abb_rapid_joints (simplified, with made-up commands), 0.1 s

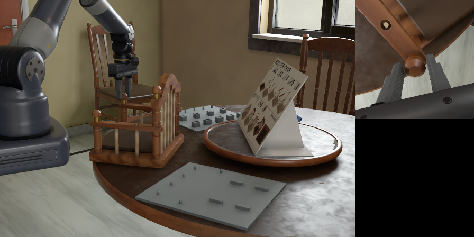R joints -39 49 75 0 56 -79, 463 325 167, 0 0 -100, -88 -47 0, 35. Torso joints 546. Base. Camera -83 -1221 535, 43 86 -27, 90 -44 1
MoveAbsJ [-38.8,48.9,75.1,-0.1,56.0,-79.3], v10, fine, tool0;
g_MoveTo 35.1;
Set_torso [546.1];
Set_base [0.0,0.0,0.0];

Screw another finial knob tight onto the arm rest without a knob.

MoveAbsJ [-38.8,48.9,74.9,-0.1,56.1,-106.8], v10, fine, tool0;
